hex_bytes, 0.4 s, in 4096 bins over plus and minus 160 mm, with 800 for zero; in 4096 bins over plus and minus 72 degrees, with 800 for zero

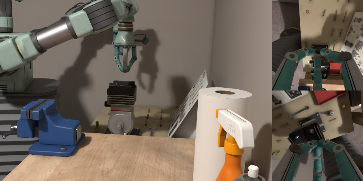R -39 186 1317, 0 100 0, -86 0 -51, 3, tips 0 -9 147, 7 4 147, -10 5 147. L -61 144 1579, 0 100 1, 88 -1 48, 17, tips 0 16 146, 14 -8 147, -14 -8 147. Base. Camera 494, 1 21 98, 100 -3 0

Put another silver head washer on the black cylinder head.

4E97D99D87FF7FB872FFF800800800800800800800800800803803802800800800E28800800800800800800800800800800800800
